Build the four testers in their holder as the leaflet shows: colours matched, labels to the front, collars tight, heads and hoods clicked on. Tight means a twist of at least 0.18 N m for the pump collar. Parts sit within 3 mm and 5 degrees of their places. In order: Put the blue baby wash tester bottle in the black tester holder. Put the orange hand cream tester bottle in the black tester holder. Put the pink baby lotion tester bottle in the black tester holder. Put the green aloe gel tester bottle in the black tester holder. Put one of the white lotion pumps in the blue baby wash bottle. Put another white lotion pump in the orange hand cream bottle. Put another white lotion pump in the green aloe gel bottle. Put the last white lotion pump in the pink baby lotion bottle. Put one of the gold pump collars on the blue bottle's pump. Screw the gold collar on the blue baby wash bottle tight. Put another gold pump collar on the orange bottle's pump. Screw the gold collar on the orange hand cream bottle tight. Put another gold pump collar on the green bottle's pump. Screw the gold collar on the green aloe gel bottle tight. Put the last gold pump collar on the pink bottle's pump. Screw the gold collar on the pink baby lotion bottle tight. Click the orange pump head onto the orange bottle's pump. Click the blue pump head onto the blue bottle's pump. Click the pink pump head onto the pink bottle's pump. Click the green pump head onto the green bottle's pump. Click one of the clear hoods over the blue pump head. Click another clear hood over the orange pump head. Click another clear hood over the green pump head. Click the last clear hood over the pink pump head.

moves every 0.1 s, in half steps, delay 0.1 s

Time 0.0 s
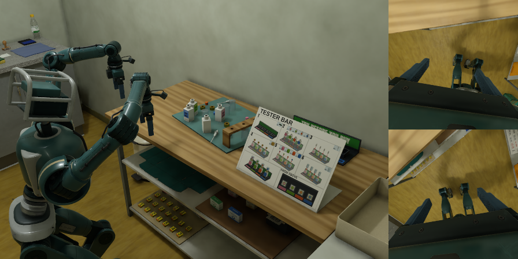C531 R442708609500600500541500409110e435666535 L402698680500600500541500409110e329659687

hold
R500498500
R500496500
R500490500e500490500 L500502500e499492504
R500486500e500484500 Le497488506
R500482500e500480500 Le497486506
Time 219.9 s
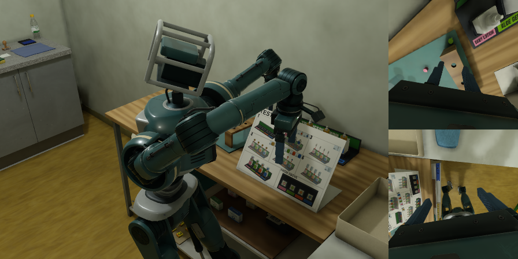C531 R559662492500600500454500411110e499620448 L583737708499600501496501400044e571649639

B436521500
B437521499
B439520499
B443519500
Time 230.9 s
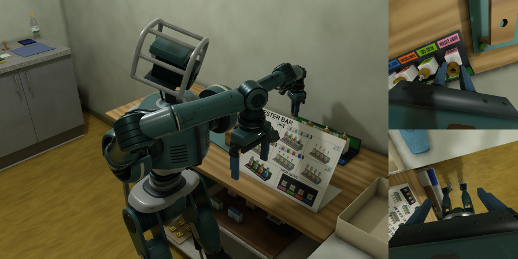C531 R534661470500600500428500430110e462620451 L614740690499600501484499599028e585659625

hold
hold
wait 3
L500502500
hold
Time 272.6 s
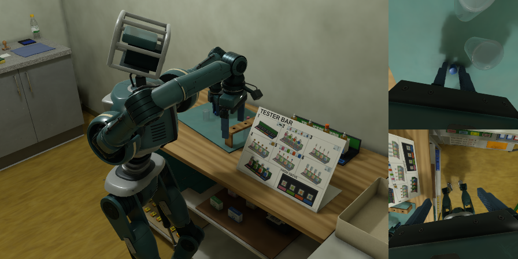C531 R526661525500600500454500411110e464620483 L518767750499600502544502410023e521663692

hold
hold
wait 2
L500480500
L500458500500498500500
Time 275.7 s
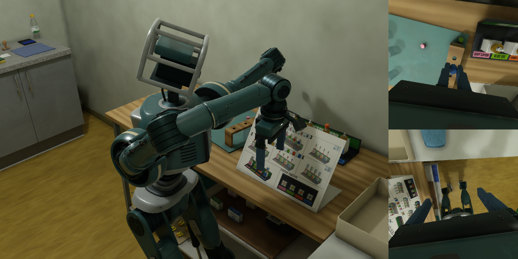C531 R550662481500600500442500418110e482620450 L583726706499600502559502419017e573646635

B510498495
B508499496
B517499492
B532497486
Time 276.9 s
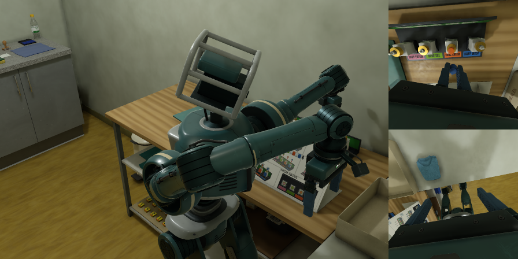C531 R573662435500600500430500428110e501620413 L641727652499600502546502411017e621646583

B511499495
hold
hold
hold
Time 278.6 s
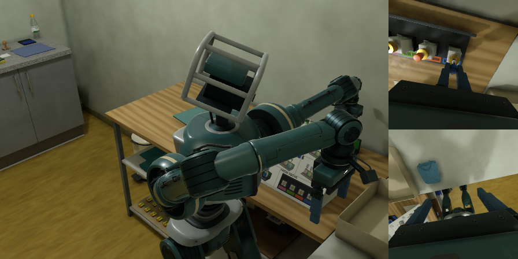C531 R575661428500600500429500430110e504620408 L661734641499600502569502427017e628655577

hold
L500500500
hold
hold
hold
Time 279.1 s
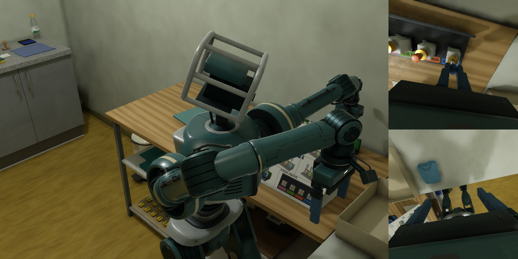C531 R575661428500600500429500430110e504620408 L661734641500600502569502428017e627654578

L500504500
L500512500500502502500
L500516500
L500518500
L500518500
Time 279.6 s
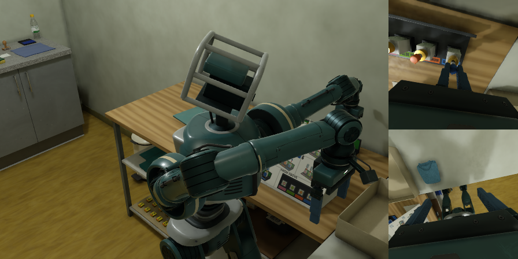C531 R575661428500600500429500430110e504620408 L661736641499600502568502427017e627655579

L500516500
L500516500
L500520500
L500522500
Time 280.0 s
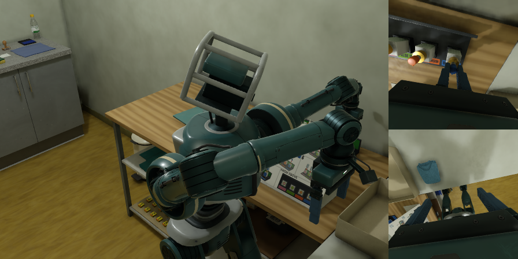C531 R575661428500600500429500430110e504619408 L661738642499600503568503427017e627656580

L500522500
hold
hold
L500506498
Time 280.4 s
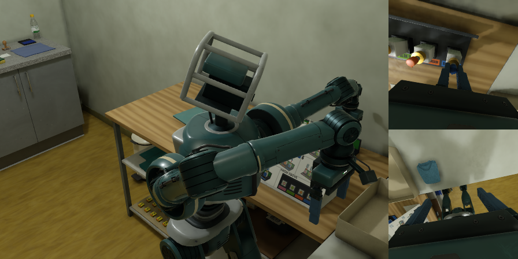C531 R575661428500600500429500430110e504620408 L661740642499600503568503427017e627657580

L500500498
L500494500
L500490500
hold
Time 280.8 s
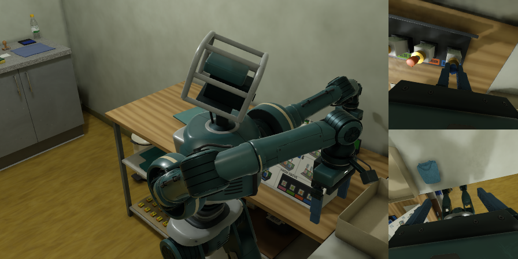C531 R575661428500600500429500430110e504620408 L661739642499600502568502427017e627657580

hold
hold
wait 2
L500504500
L500508500500500500511
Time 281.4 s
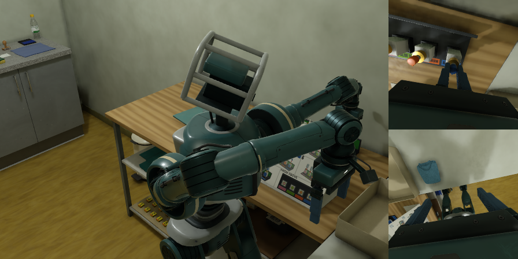C531 R575661428500600500429500430110e504620408 L661739641499600502568502427017e627656579

L500508500
hold
hold
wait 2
L500480500
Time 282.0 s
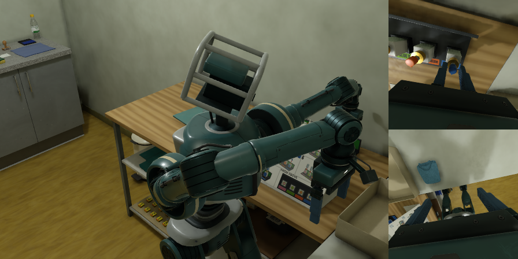C531 R575661428500600500429500430110e504620408 L661740641499600502568502427028e627657580

L495462503501502498504
L475460514505508495500
L450466530508514492500
L428476545511520487500
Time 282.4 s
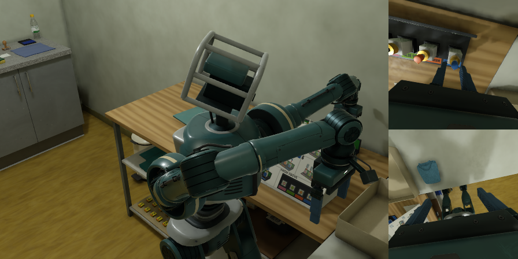C531 R575661428500600500429500430110e504620408 L659734643501600504566502425032e627652578

L420486552513524485500
L432492543509520488500
L452496530506512492500
L475500516
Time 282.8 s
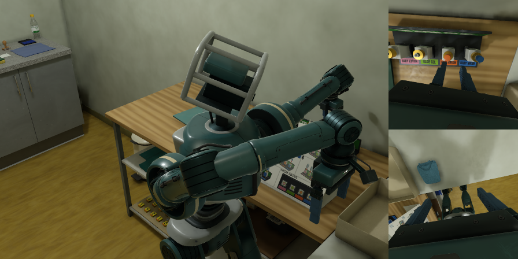C531 R575661428500600500429500430110e504620408 L644730653512599510554502416032e623645580

hold
L500500500500500500500
L500500500
hold
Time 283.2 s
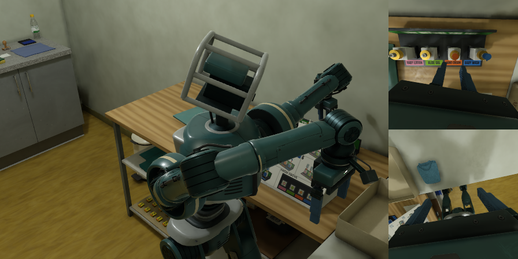C531 R575661428500600500429500430110e504620408 L641730655514598511553502415032e622644581

B499500500
B494500500
B485500500
B474500500
B464500499
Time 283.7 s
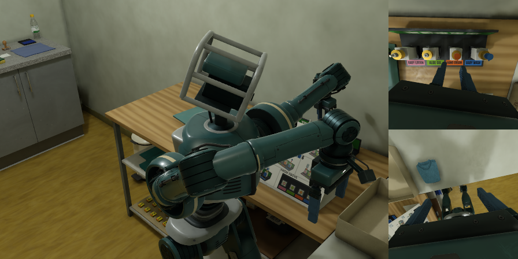C531 R574662430500600500429500430110e502620410 L639730656513598511553503415032e620644583

B455500499
B447500499
B441500500
B437501499
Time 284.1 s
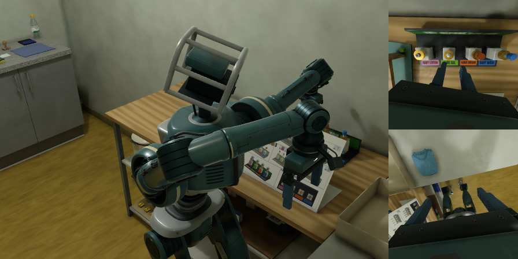C531 R563662441500600500429500430110e488620424 L628730668513598511552503415032e607644596

B434501499
B433500499
B435500499
B437500499
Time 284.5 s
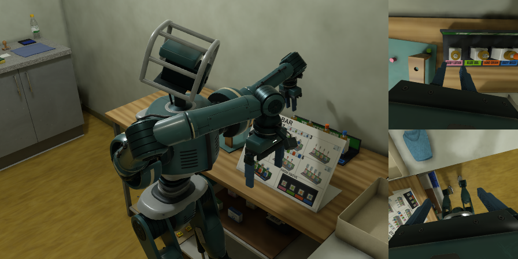C531 R540661464500600500429500430110e468620444 L606730690514598511552502415032e587644616

B441500499
B448500500
B455500500
B463500499
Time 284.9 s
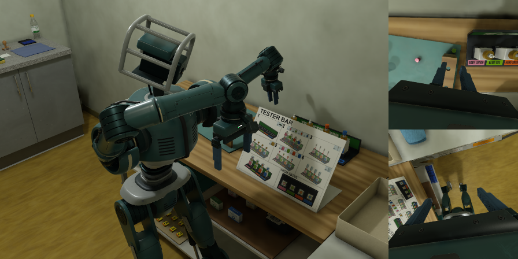C531 R521661483500600500428500430110e450620463 L588730709514598511552502415032e570644635

B473500499
B484500500
hold
hold
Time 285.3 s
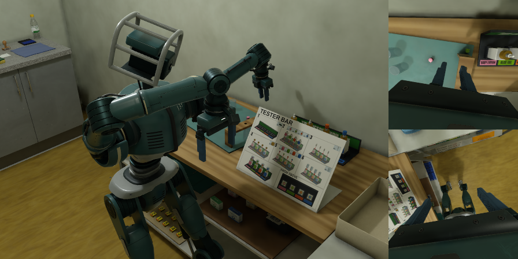C531 R512661492501600500428500430110e441620472 L580730718514598511552502415032e561644644

hold
hold
hold
L482518511501502498500
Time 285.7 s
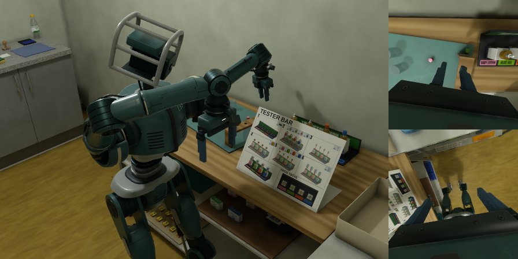C531 R513662491500600500428500430110e441620472 L580730717514598511552502415032e561644644

L464538523503506495500
L445560536506510490500
L432576543507512486500
L430582544509514486500
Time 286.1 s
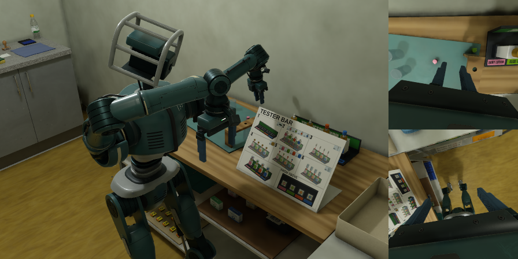C531 R513661492500600500428500430110e441620472 L573737722518598512548502412032e559648649

L442576539509512486500
L460562528506508490500
L475546516505504495500
L487524507
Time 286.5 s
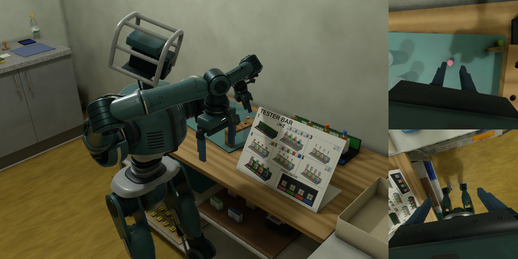C531 R513661492500600500428500430110e441620472 L561752730528595514541501409032e555663659

L497508503
L500500500500500500500
hold
hold
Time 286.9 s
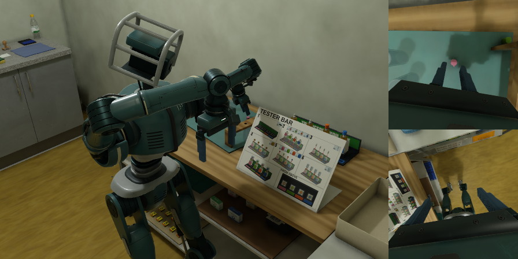C531 R513661492500600500428500430110e441620472 L559757731530594515540502408032e554666660

hold
L507520502500504500500
L513538503498506500500
L513540503
L511530503
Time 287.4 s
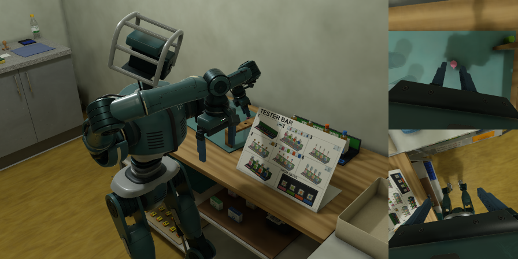C531 R513661492500600500428500430110e441620472 L560761732530594514537502407032e553670660

L507520502
L504512501
L502506501
hold
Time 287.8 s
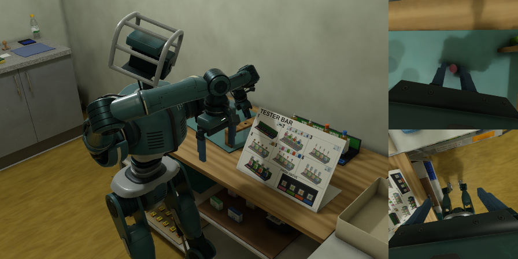C531 R513661492500600500428500430110e441620472 L562766732530594513537501407032e552674661

hold
L500500500502500500468
hold
L500500500
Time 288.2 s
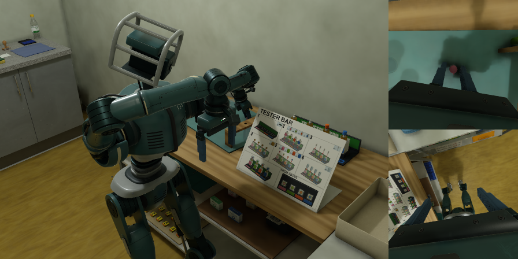C531 R513661492500600500428500430110e441620472 L562766732530594514537502407031e552674661

hold
hold
hold
hold
hold
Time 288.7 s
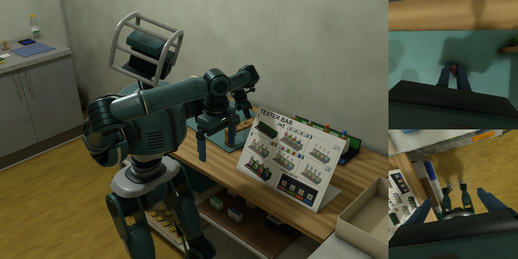C531 R513661492500600500428500430110e441620472 L562766732530594514537502407017e552674661

L500480500
L500460498
L507440494
L516432488498498500500
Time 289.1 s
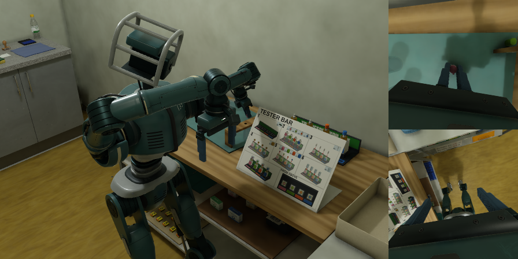C531 R513661492500600500428500430110e441620472 L562760732530594514537502407017e553670661

L538422470498496500500
L562420452500496500500
L581430437500494500500
L590444429500494500500
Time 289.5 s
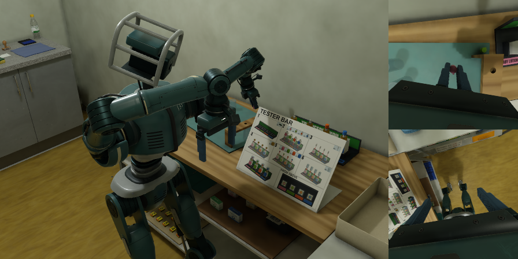C531 R513661492500600500428500430110e441620472 L572744724530594516540502408017e556652655

L595458425500494500500
L597466425498494500500
L599472423498494499500
L597476423500494498500
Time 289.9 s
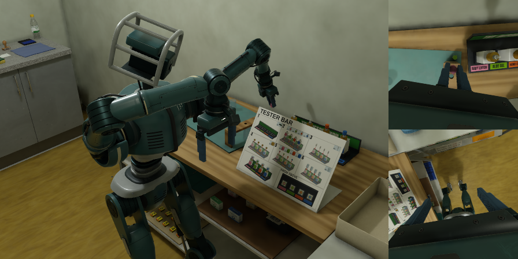C531 R513661492500600500428500430110e441620472 L590736710529594517544502410017e560639642

L590482429500494500500
L580490439
L559504455
L540512470500498498500
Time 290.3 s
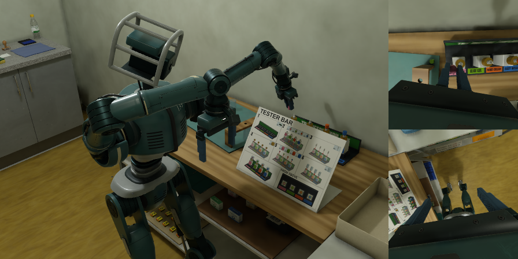C531 R513661492500600500428500430110e441620472 L611732693529594519548503412017e565638628

L519510485
L507502496
hold
hold
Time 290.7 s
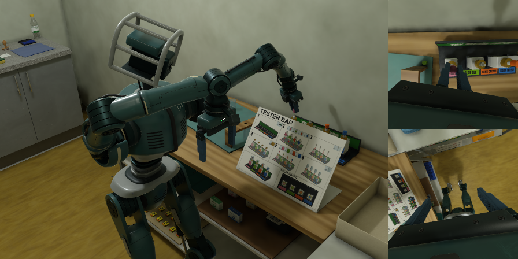C531 R513661492500600500428500430110e441620472 L615733690530594519549502413017e567639626

hold
L499506502
L500510502498502500500
L500514502
L500518500
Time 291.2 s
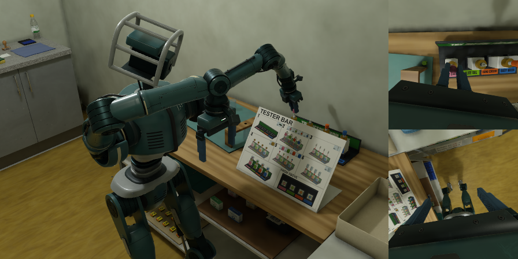C531 R513661492500600500428500430110e441620472 L615734690530594518548502412017e567640627

L500518500
L500516500
L500516500
L500520500500500500500
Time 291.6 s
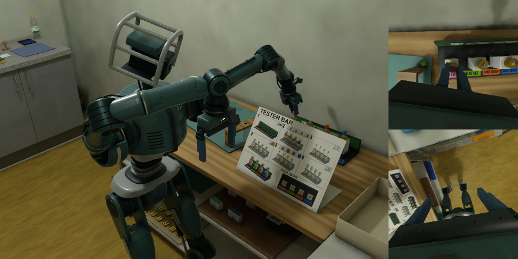C531 R513661492500600500428500430110e441620472 L615737690530594518548502412017e567642628

L500522500
L498522500
hold
hold
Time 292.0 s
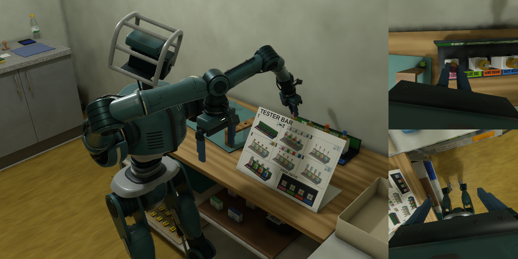C531 R512661492500600500428500430110e441620472 L615739690531593519548502412017e567642629

L500506500
L500498500
L500494500
L500490500
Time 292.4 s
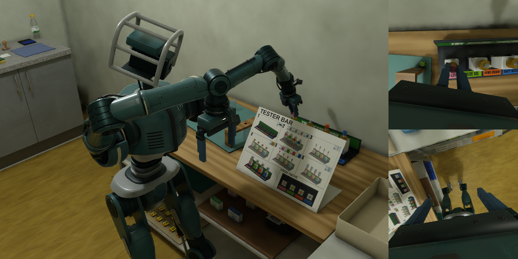C531 R513662492500600500428500430110e441620472 L615739690530594518548502412017e567642629

L498490500
hold
hold
hold
hold
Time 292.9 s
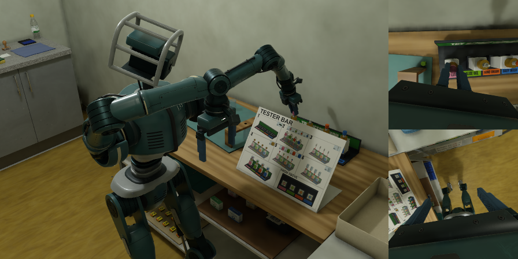C531 R513661492500600500428500430110e441620472 L615737690530594518548502412017e567641628

hold
L502500500
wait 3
L500506500
L500510498500500500511
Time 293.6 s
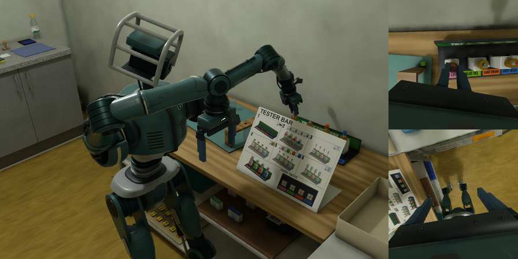C531 R513661492500600500428500430110e441620472 L615738690530594518548502412017e567641628

L500508500
hold
L500500500
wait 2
L500480500
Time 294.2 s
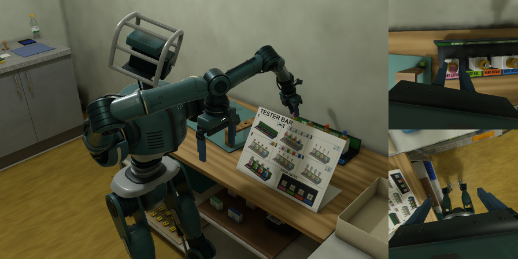C531 R513661492500600500428500430110e441620472 L615739690530594518548502412028e567642629

L497462503500500502504
L483460516496500507500
L468470537491498513500
L447484562487496522500
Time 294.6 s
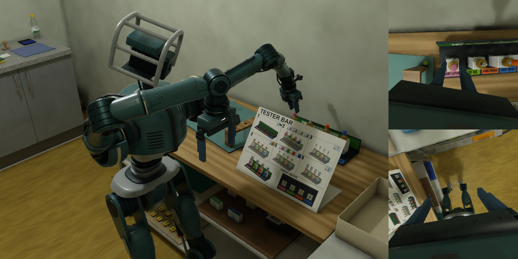C531 R513661492500600500428500430110e441620472 L614733692528595517548502412032e567640627

L433498578484494529500
L436522569482494529500
L451544553485494524500
L469550532490496519500
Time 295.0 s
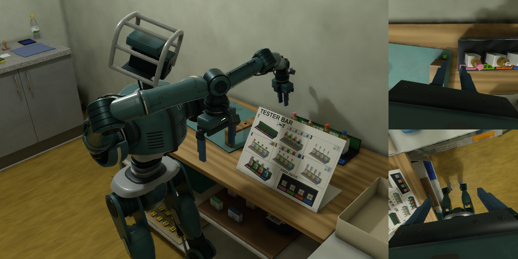C531 R513661492500600500428500430110e441620472 L601732706509599507551502414032e566650639

L486542512494498510500
L496524501497498505500
L500508500
hold
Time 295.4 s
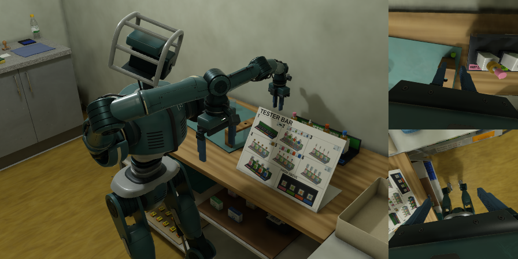C531 R513661492500600500428500430110e441620472 L597741710499600502553502415032e563660648

hold
hold
L500522500
L498548500
L499566502
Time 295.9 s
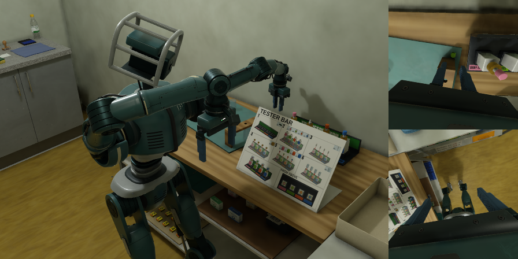C531 R513661492500600500428500430110e441620472 L597743710499600502553502415032e563661648

L500570502
L500566500
L500556498
L502542500
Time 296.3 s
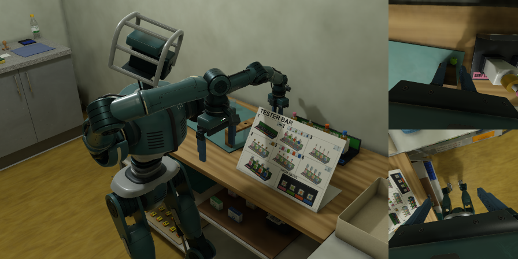C531 R513661492500600500428500430110e441620472 L596757711498600502553502415032e559669654

L502532501
L500522500
L500514498
L500508500
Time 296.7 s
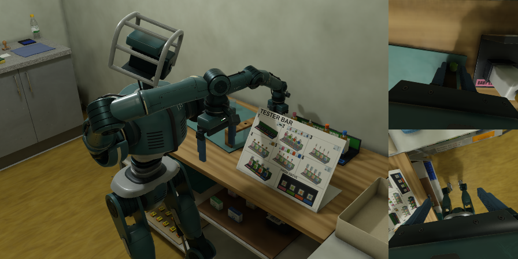C531 R513661492500600500428500430110e441620472 L596765711499600502553502415032e556674658

hold
hold
L500498500500502500468
hold
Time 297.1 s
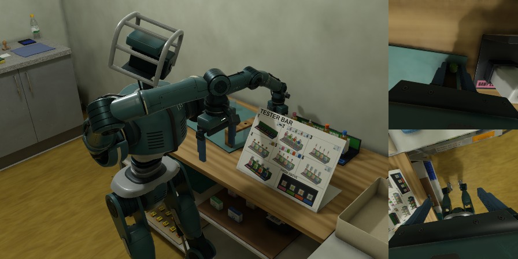C531 R513661492500600500428500430110e441620472 L596766711499600502553502415032e555675658

hold
hold
hold
hold
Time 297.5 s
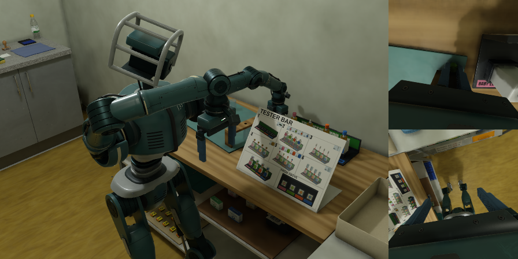C531 R513661492500600500428500430110e441620472 L596766711499600502552502415016e555675658

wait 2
L502482500
L501460498
L500438498
L500420500500506500500
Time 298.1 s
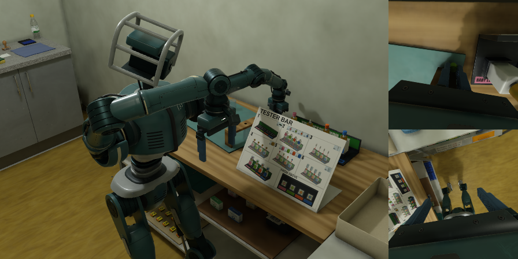C531 R513661492500600500428500430110e441620472 L597760711499600502552502415016e558672656

L500412500500536500500e519446469
L500416498500568500500e509444477
L500426498500586500500e506456482
L501434498500592502500e506466482
